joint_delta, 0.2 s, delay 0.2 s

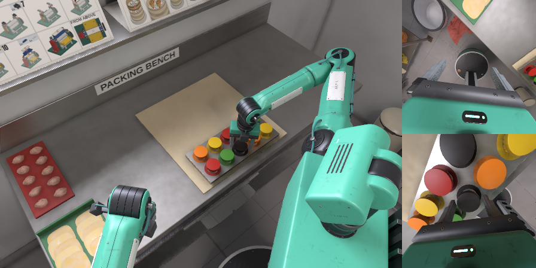R joints 40 94 -57 139 -101 76 -58, 332 -398 64, 0 1 -100, -97 -26 0, 66. L joints 101 40 -84 116 -76 98 -102, 482 134 261, 0 0 -100, 0 -100 0, 110. Torso joints 640. Base. Camera 261 348 1083, 19 -57 -80, -94 -35 3

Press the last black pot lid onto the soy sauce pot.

R512508516508520515499500 B500500500
